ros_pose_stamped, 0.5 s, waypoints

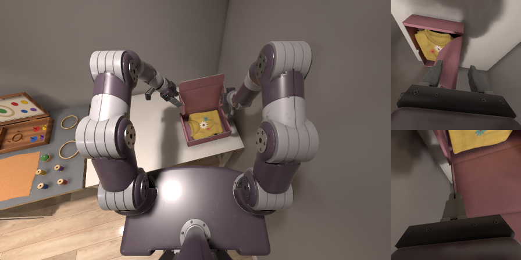R 550 -159 1012, 70 12 -71, -16 99 0, 2. L 535 94 1005, 11 -47 -88, 97 23 0, 62. Base. Head 0 62. Camera 8 0 1648, 47 0 -88, 0 -100 0
right_pose: {position: {x: 0.5505, y: -0.1592, z: 1.0122}, orientation: {x: -0.075, y: 0.921, z: 0.032, w: 0.381}}
right_gripper: {position: 0.0023}
left_pose: {position: {x: 0.5353, y: 0.0938, z: 1.0052}, orientation: {x: 0.603, y: 0.758, z: -0.153, w: 0.195}}
left_gripper: {position: 0.0622}
base: {forward: 0.0000, left: 0.0000, turn_left: 0.000}
head: {pan: -0.002, tilt: 1.081}

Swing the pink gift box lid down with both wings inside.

right_pose: {position: {x: 0.5255, y: -0.1642, z: 1.0022}, orientation: {x: -0.069, y: 0.888, z: 0.050, w: 0.451}}
right_gripper: {position: 0.0030}
left_pose: {position: {x: 0.5153, y: 0.0888, z: 0.9952}, orientation: {x: 0.599, y: 0.760, z: -0.157, w: 0.197}}
left_gripper: {position: 0.0621}
base: {forward: -0.0001, left: 0.0003, turn_left: 0.000}
head: {pan: -0.001, tilt: 1.077}
